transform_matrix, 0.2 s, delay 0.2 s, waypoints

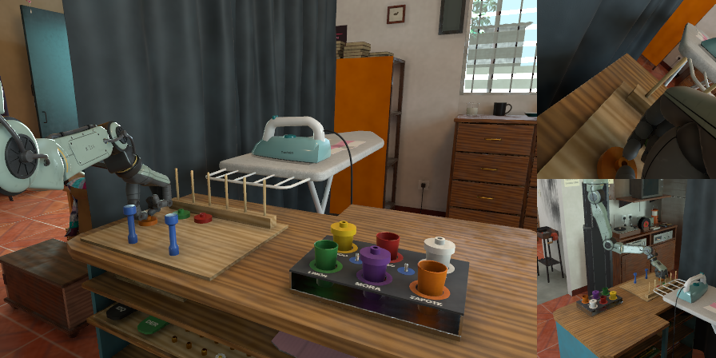R 374 496 22, 3 2 -100, 77 63 4, 2, tips 22 39 129, 25 67 130, 8 53 89, -14 49 79. Base. Camera 251 -484 349, 42 87 -23, 90 -44 -1
matrix: -0.634 0.773 0.028 0.374 0.773 0.634 0.022 0.496 -0.001 0.036 -0.999 0.022; gripper: 0.002; thumb: 0.022 0.039 0.129; index: 0.025 0.067 0.130; middle: 0.008 0.053 0.089; ring: -0.014 0.049 0.079
base: 0.000 0.000 0.000

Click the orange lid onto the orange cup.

matrix: -0.632 0.775 0.029 0.374 0.775 0.631 0.021 0.496 -0.002 0.036 -0.999 0.026; gripper: 0.000; thumb: 0.023 0.043 0.127; index: 0.025 0.064 0.129; middle: 0.008 0.053 0.085; ring: -0.014 0.049 0.075
